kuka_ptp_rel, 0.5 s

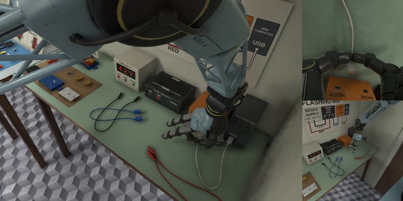R joints 43 61 29 91 -32 42 -117, 708 -259 20, -5 11 -99, -44 89 12, 0, tips 0 -14 158, 30 118 162, 0 7 161, -30 119 162. Torso joints 579. Camera 248 -457 676, 52 50 -69, 71 -70 3

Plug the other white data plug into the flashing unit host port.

PTP_REL {A1 -0.05, A2 -0.18, A3 -0.03, A4 -0.01, A5 0.22, A6 0.07, A7 0.37}
SET_index({index_x 0.0, index_y -6.6, index_z 3.7})
SET_middle({middle_x 0.0, middle_y -0.9, middle_z 0.2})
SET_ring({ring_x 0.0, ring_y -6.5, ring_z 4.3})
